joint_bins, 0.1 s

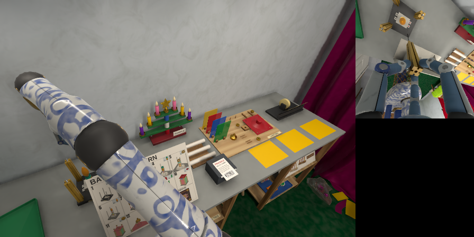R joints -34 45 -14 49 1 92 116, 570 236 368, -3 -17 -98, -4 -98 17, 21, tips 0 -18 145, 17 10 146, -16 9 146. Torso joints 581. Base. Camera 16 113 858, 68 -34 -65, -45 -89 0

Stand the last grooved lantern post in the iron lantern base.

128 128 128 129 128 127 128 10 128 128 128 128 128 128 128 128 128 128 128 128 128
